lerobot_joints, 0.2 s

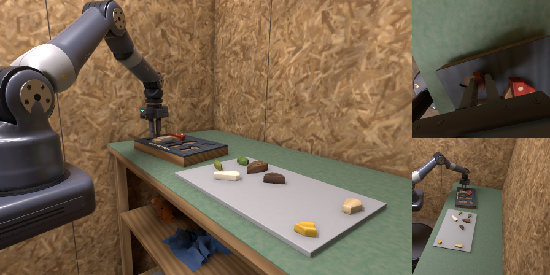R joints -24 61 55 0 64 121, 602 245 58, 0 0 -100, 99 -11 0, 18. Torso joints 499. Camera -89 -609 286, 75 62 -22, 64 -77 0
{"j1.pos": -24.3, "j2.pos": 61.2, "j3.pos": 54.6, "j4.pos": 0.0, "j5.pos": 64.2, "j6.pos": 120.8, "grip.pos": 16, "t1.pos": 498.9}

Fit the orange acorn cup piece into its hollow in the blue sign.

{"j1.pos": -24.3, "j2.pos": 61.3, "j3.pos": 54.6, "j4.pos": -0.1, "j5.pos": 64.2, "j6.pos": 120.9, "grip.pos": 30, "t1.pos": 498.8}
